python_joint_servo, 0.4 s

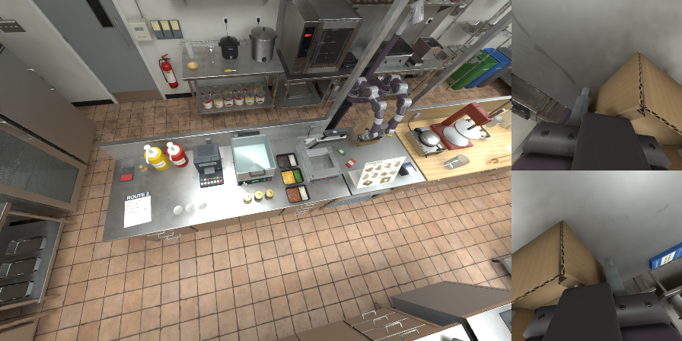R joints -11 81 10 63 -1 52 27, 427 -121 31, -42 -10 -90, -22 -95 21, 30. L joints -11 80 7 70 0 48 37, 410 121 30, -43 8 -90, 37 -89 -26, 29. Torso joints 947. Base. Camera 1306 -1551 1540, -41 14 -90, 21 98 6
right.servo_j([-0.194, 1.410, 0.167, 1.100, -0.022, 0.909, 0.477])
right.gripper.move(0.030)
left.servo_j([-0.193, 1.405, 0.125, 1.221, -0.001, 0.843, 0.638])
left.gripper.move(0.029)
torso.move(0.947)
base.move(0.000, 0.000, 0.000)

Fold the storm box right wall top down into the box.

right.servo_j([-0.201, 1.437, 0.156, 1.072, -0.037, 0.955, 0.650])
right.gripper.move(0.029)
left.servo_j([-0.198, 1.431, 0.113, 1.191, -0.008, 0.884, 0.659])
left.gripper.move(0.025)
